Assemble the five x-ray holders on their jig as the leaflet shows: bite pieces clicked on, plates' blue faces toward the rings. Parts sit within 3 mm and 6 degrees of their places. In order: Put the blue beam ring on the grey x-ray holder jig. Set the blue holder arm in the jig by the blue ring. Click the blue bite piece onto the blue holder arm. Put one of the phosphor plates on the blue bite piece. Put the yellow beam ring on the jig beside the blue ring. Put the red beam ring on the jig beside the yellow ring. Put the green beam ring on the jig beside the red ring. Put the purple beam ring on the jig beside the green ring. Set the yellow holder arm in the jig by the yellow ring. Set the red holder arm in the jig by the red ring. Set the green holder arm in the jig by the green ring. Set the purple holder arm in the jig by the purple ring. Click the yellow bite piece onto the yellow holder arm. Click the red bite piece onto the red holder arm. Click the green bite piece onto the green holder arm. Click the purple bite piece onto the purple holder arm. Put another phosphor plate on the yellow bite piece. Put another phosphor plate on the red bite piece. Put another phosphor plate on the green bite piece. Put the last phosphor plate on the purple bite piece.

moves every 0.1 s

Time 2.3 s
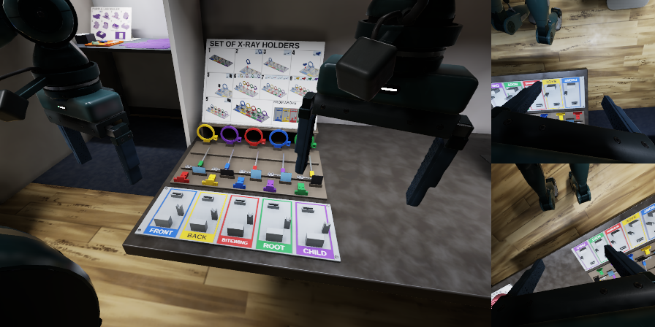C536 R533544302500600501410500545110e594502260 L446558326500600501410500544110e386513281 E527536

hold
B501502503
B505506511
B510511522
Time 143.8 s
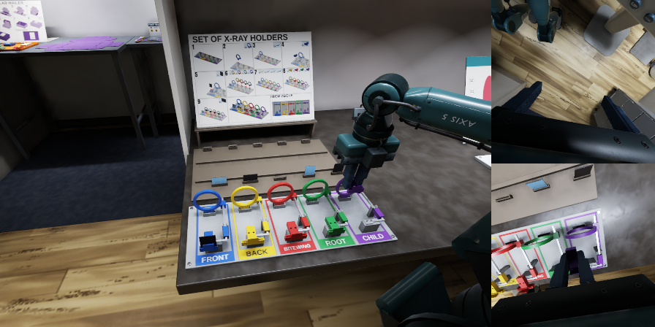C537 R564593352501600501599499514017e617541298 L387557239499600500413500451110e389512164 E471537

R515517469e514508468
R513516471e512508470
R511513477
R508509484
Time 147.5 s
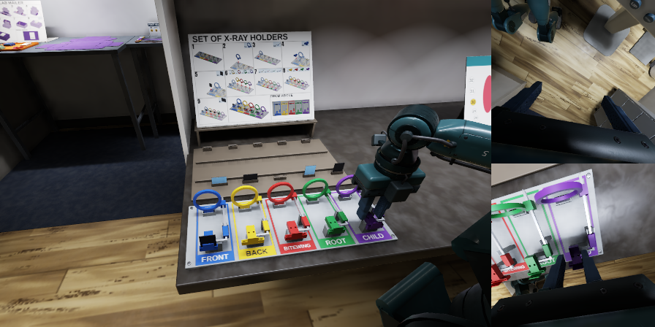C537 R569600339500600501599500511030e623544284 L387557239499600500413500451110e389512165 E471537

R469482513499514500500
R460480518499518500497
R452481521500523500500
R449485522500527500500
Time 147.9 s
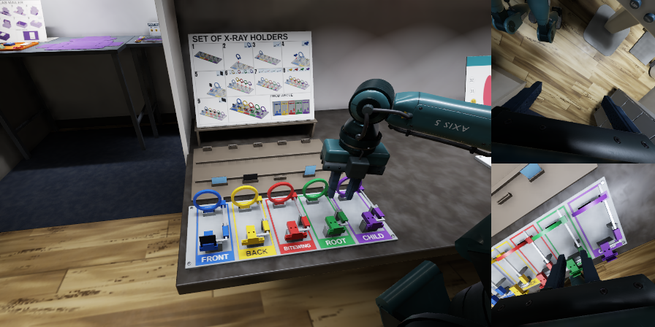C537 R551592347501600501598500482027e615541302 L387557239499600500413500451110e389512164 E471537

R447491523500530500500e463489548
R446496524500534500497e458487546
R446500524501536500500
R445501524501536500500
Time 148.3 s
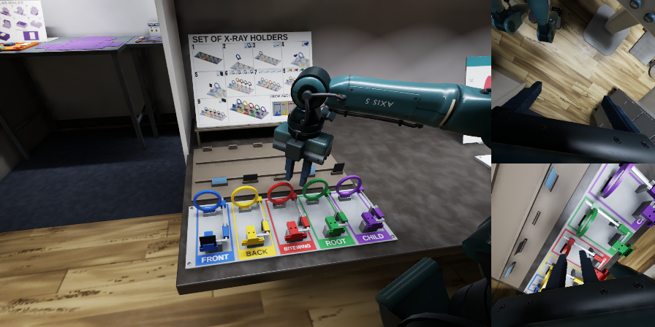C537 R528590357501600501578499437024e597536322 L387557239499600500413500451110e389512164 E471537

R445502523500536501500
R447503523500535501497
R451507522501530501500
R454510521501524501500
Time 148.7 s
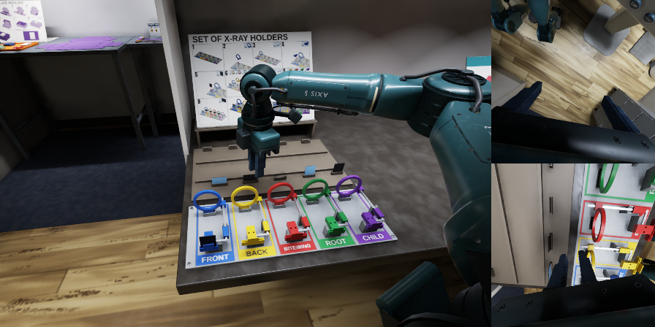C537 R506592366501600501541501409021e576535334 L387557239499600500413500451110e389512164 E471537

R460513518501518500500e457500513
R465515516501514500500
R468516515501511501500
R470517514500509501500
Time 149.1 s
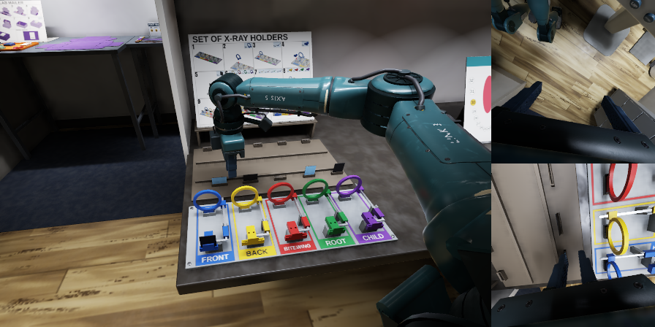C537 R491599373501600501522501403021e559537338 L387557239499600500413500451110e389512164 E471537

R474514512500508500500
R480511509501506500500
R488506506501504501500
hold
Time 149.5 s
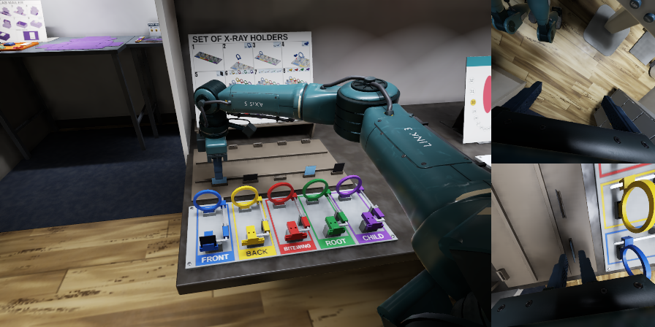C537 R483602376501600501514501401021e548539339 L387557239499600500413500451110e389512164 E471537

R500501501500500500500
hold
hold
R500503500
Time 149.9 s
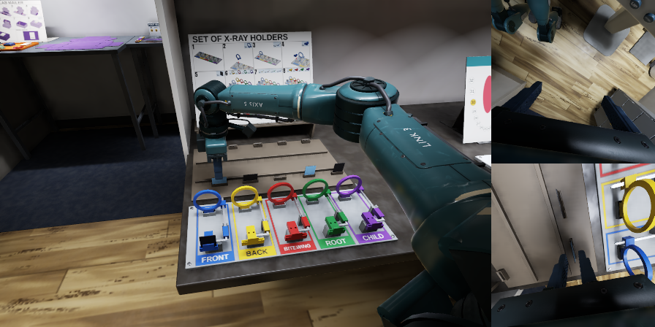C537 R483603377501600501515501401021e548539339 L387557239499600500413500451110e389512164 E471537

R500508500
R500512500
R500512500
R500508500
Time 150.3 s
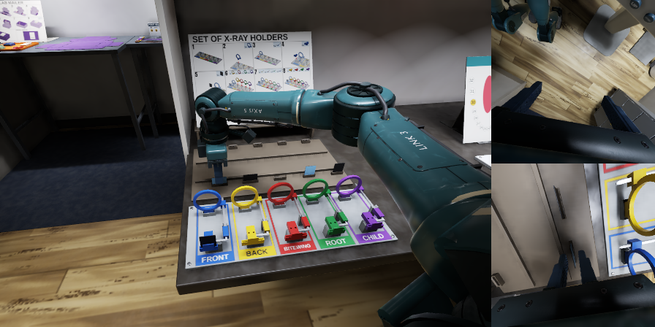C537 R483607377501600501515501401021e548541339 L387557239499600500413500451110e389512164 E471537

hold
hold
R500500500500500499479
hold
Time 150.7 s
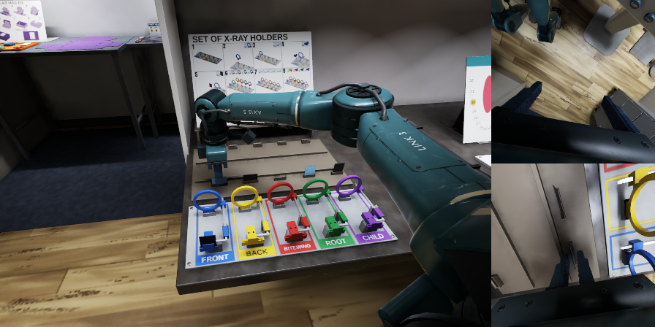C537 R483608376502600501515501401011e547542339 L387557239499600500413500451110e389512164 E471537

hold
hold
hold
hold
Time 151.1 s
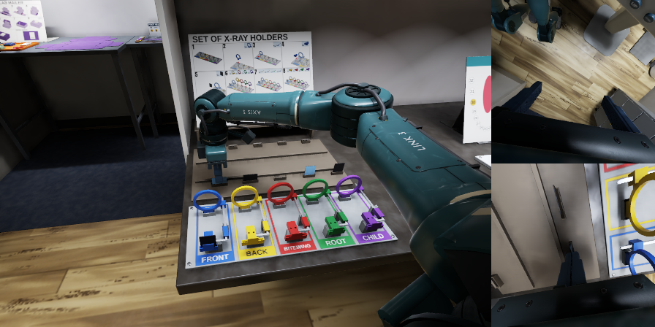C537 R483608377502600501515501401000e547542339 L387557239499600500413500451110e389512164 E471537

R501493500
R501486498500497500500
R503481491500487500500
R505480483499476500500
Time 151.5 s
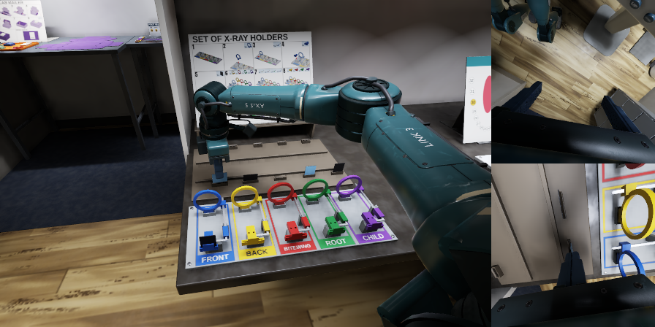C537 R484602374502600501527501404000e549539339 L387557239499600500413500451110e389512164 E471537

R508477476499464500500
R510476470499457500500
R510476468500454500500
R511477469500452500500
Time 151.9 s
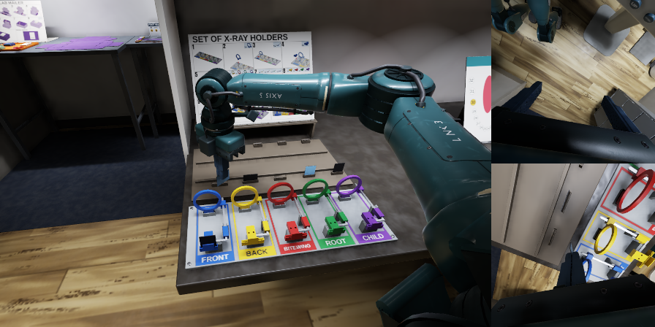C537 R488592362501600502579500438000e558535338 L387557239499600500413500451110e389512164 E471537

R511481471499452500500
R511487472499453500500e518493496
R511493474499453500500e517495496
R511498476500453500500
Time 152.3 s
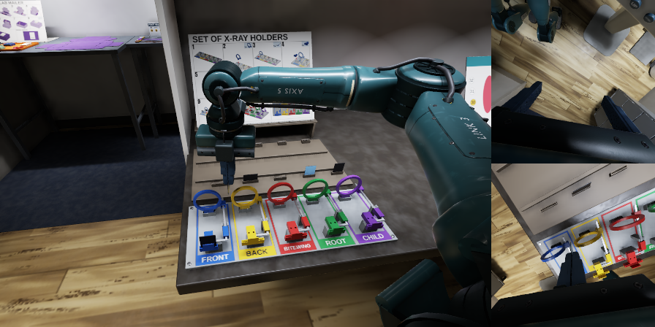C537 R493587350500600501600500503000e566532337 L387557239499600500413500451110e389512164 E471537

R511501477500453500500
R512502477500453500500
R512502478500453500500
R512503478499452500500
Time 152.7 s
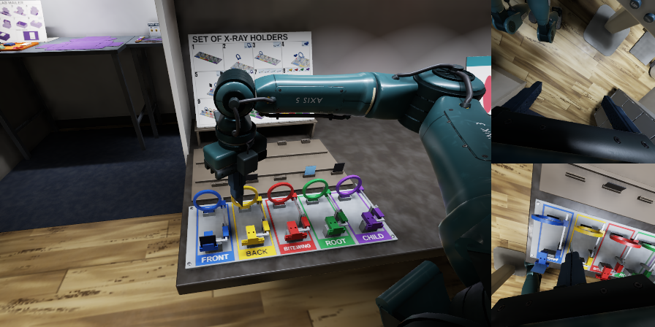C537 R497588341500600502575499567000e572534335 L387557239499600500413500451110e389512164 E471537

R512503477499452499500e513499496
R512503477500453500500
R512504475500453500500
R512507474500456500500
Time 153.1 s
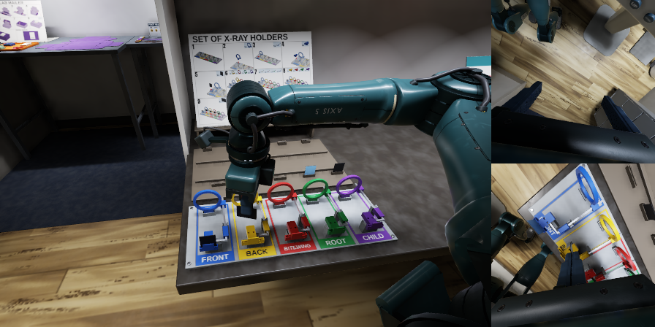C537 R502589330500600501515499599000e577535333 L387557239499600500413500451110e389512165 E471537

R510509478500466500500
R508509483500477500500
R504505490499489500500
R501502497499497500500
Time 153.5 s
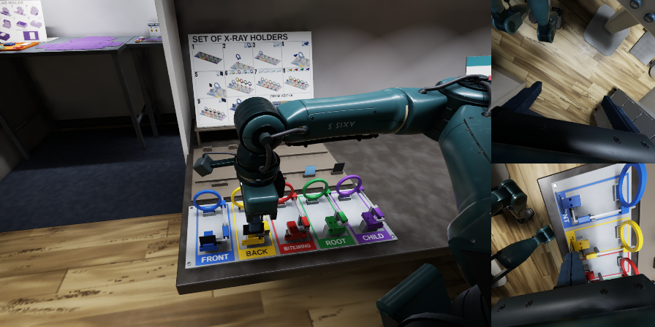C537 R505592324500600501486499599000e580537332 L387557239499600500413500451110e389512164 E471537

R500500500
hold
R500500500
R500502500
R500504500
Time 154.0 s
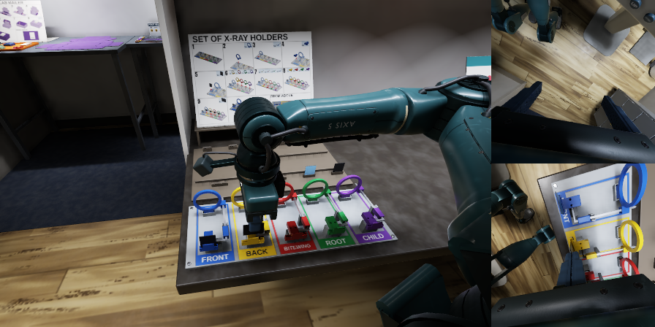C537 R505592324500600501486499599000e580537332 L387557239499600500413500451110e389512164 E471537

R500505500
R500506500
R500506500
R500506499
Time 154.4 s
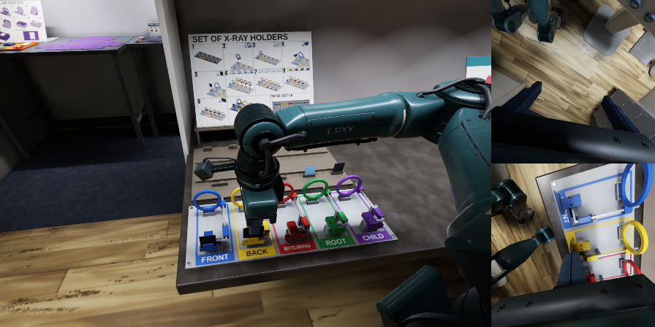C537 R505595324500600501486499599000e580538332 L387557239499600500413500451110e389512164 E471537

R500506499
R500506500
R500504500
hold
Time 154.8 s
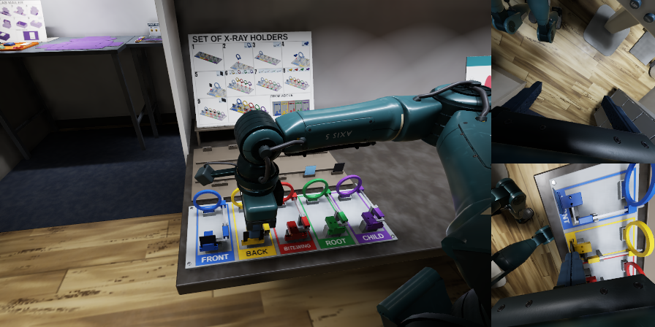C537 R505597324500600501486499599000e580539332 L387557239499600500413500451110e389512164 E471537

R500501500
hold
R500502500
hold
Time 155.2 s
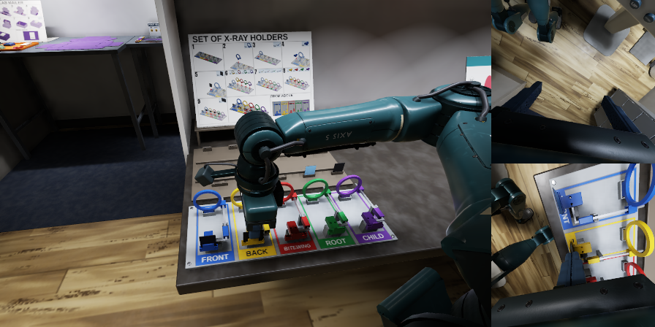C537 R505597324500600501486499599000e580539332 L387557239499600500413500451110e389512164 E471537

R500500500
hold
hold
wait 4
R499499501
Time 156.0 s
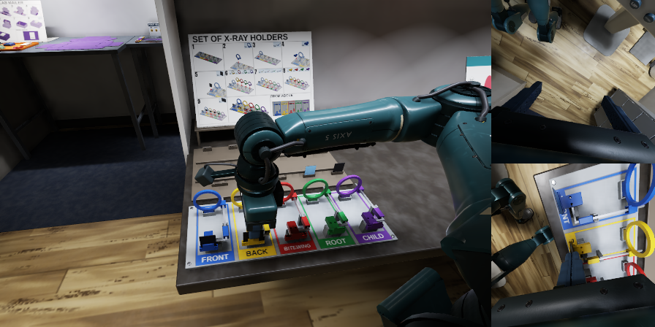C537 R505597324500600501486499599000e580539332 L387557239499600500413500451110e389512164 E471537

hold
hold
R500501500
R500502500
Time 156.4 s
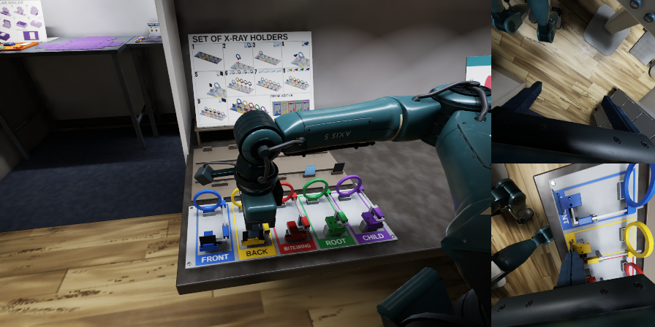C537 R505597325500600501486499599000e580539332 L387557239499600500413500451110e389512164 E471537

R500503500
R500500500
hold
hold
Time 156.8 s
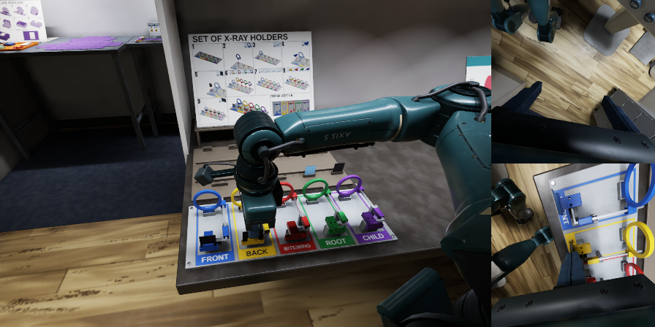C537 R505597325500600501486499599000e580539332 L387557239499600500413500451110e389512164 E471537

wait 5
R500499500
R500500500
hold
R500502499
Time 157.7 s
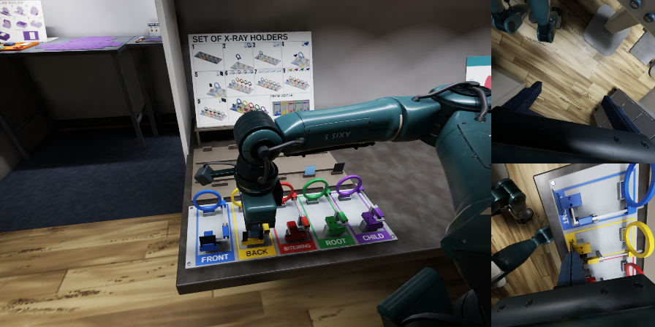C537 R505597325500600501486499599000e580539332 L387557239499600500413500451110e389512164 E471537

hold
R500501500
R500502500
R500503500
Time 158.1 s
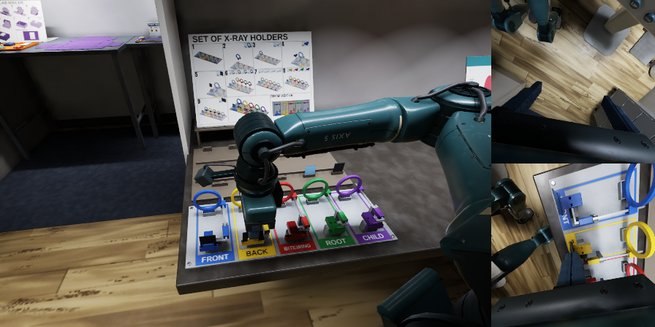C537 R505598324500600501486499599000e580539333 L387557239499600500413500451110e389512164 E471537

R500503500
hold
hold
hold
R500500501500500499516
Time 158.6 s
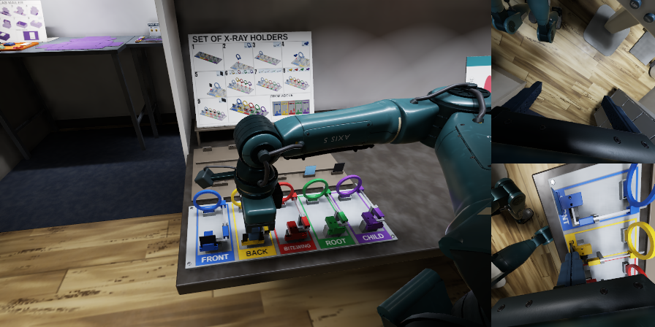C537 R505599324500600501486499599000e580540333 L387557239499600500413500451110e389512164 E471537

hold
hold
hold
hold
hold
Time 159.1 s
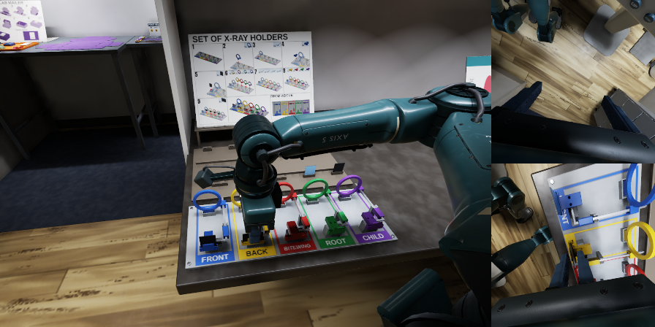C537 R505599325501600501486500599016e579540333 L387557239499600500413500451110e389512164 E471537

R500495500
R500487502
R500482509
R500482520
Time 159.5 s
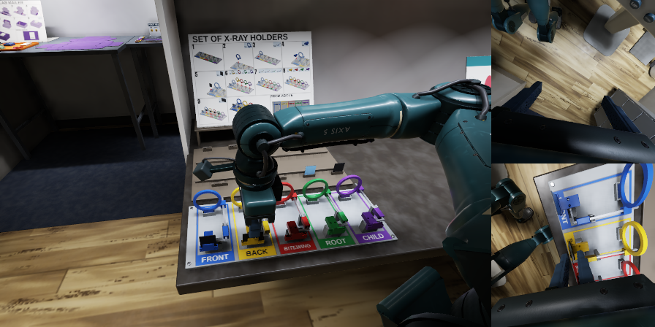C537 R505595325501600501486499599016e579538333 L387557239499600500413500451110e389512164 E471537

R500486534
R500492548
R499498558501499500503
R499502563
